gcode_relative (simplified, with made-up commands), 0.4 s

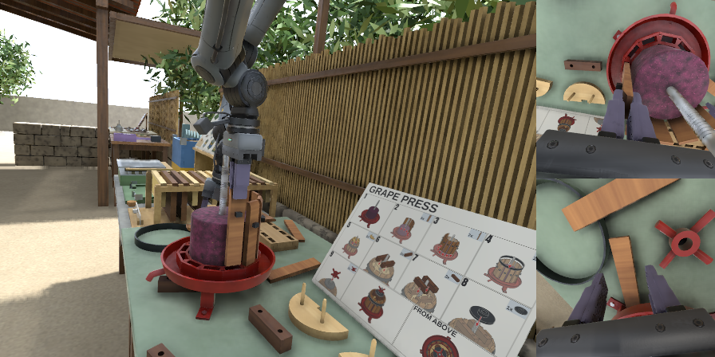R 249 -210 91, 20 -1 -98, -98 3 -20, 53. L 191 71 250, 0 0 -100, 33 -94 0, 11. Base. Camera 228 695 396, -15 -97 -18, -99 14 9

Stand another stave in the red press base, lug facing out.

T2 G91 G1 X-0.5 Y-0.4 Z-6.5 A0.0 B0.0 C0.5 S0.0
